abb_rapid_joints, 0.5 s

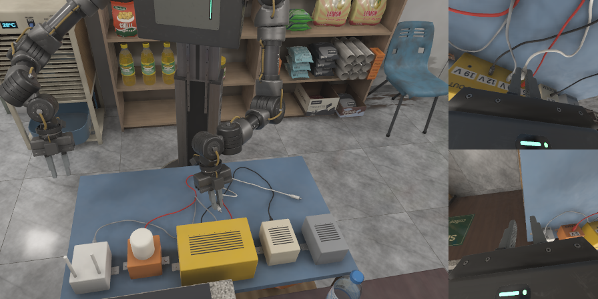R joints 39 42 -40 93 -75 -36 87, 557 -316 139, 34 16 -93, -42 91 0, 28. L joints 21 9 -32 88 -20 -94 85, 546 177 73, 30 22 -93, -59 81 1, 10. Torso joints 856. Base. Camera 1202 229 937, -73 -5 -69, -12 99 6
T_ROB_R: MoveAbsJ [38.7,42.5,-40.3,93.0,-74.6,-36.4,86.9], vmax, fine, tool0;
T_ROB_R: g_MoveTo 28.5;
T_ROB_L: MoveAbsJ [21.5,9.2,-31.9,88.4,-20.5,-93.6,85.4], vmax, fine, tool0;
T_ROB_L: g_MoveTo 10.3;
Set_torso [856.0];
Set_base [0.0,0.0,0.0];

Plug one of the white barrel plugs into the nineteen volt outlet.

T_ROB_R: MoveAbsJ [38.8,42.5,-40.3,93.2,-74.7,-36.4,87.1], vmax, fine, tool0;
T_ROB_L: MoveAbsJ [33.5,2.6,-40.9,68.1,-28.2,-79.4,84.1], vmax, fine, tool0;
T_ROB_L: g_MoveTo 0.4;
Set_base [0.1,0.0,0.0];
